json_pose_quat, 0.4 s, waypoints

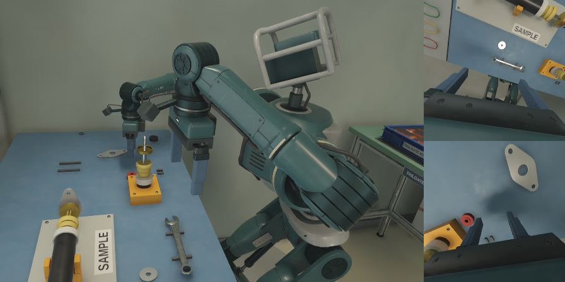R 497 -212 65, 0 0 -100, -3 -100 0, 54. L 359 307 285, 1 -1 -100, 26 -96 1, 110. Base. Camera 421 854 603, -17 -89 -41, -98 14 10
{"right": {"position": [0.497, -0.212, 0.065], "rotation": [0.001, 1.000, -0.017, 0.000], "gripper": 0.054}, "left": {"position": [0.359, 0.307, 0.285], "rotation": [0.005, 0.991, 0.132, 0.004], "gripper": 0.110}, "base": [0.000, 0.000, 0.000]}

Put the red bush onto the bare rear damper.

{"right": {"position": [0.495, -0.187, 0.066], "rotation": [0.002, 0.965, -0.262, -0.001]}}
